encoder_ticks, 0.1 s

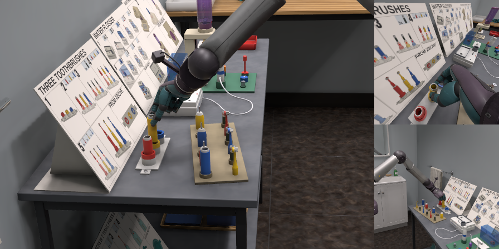R joints 13 56 11 77 100 -39 -26, 729 -161 103, 52 4 -85, 2 -100 -4, 10, tips 15 28 124, 16 61 125, 6 45 63, -10 42 56, -22 42 51. Torso joints 701. Base. Camera 817 1308 718, -11 -91 -40, -99 14 -5
2193,2687,2172,2925,3190,1607,1747,10,15,28,124,16,61,125,6,45,63,-10,42,56,-22,42,51,701,0,0,2048

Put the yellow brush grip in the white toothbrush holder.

2188,2709,2164,2917,3175,1615,1768,0,17,40,121,17,51,122,6,45,63,-10,42,56,-22,42,51,701,0,0,2048
